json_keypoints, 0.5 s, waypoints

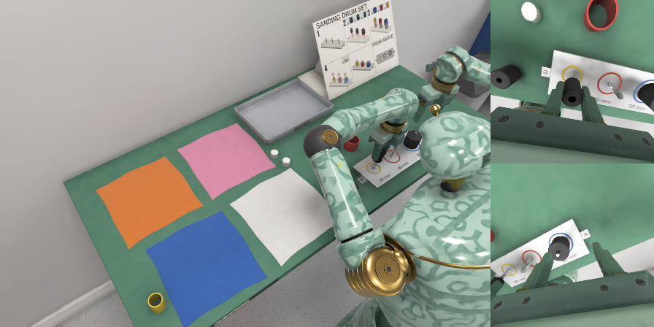R 430 -360 119, 0 1 -100, -25 -97 -1, 68. L 419 -128 84, 0 0 -100, 0 -100 0, 29. Base. Camera 27 675 958, 53 -38 -76, -58 -82 0
{"right": {"points": [430.0, -360.7, 238.9, 441.3, -317.3, 119.1, 419.0, -402.8, 118.7]}, "left": {"points": [419.0, -128.1, 204.4, 419.3, -152.5, 84.4, 419.3, -103.9, 84.4]}, "base": [0.0, 0.0, 0.000]}

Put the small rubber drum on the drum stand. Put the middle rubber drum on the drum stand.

{"right": {"points": [430.1, -360.5, 238.8, 441.3, -317.2, 119.0, 419.1, -402.6, 118.5]}, "left": {"points": [419.5, -127.9, 173.3, 419.7, -137.8, 53.3, 419.7, -117.8, 53.3]}, "base": [0.0, -0.1, 0.000]}
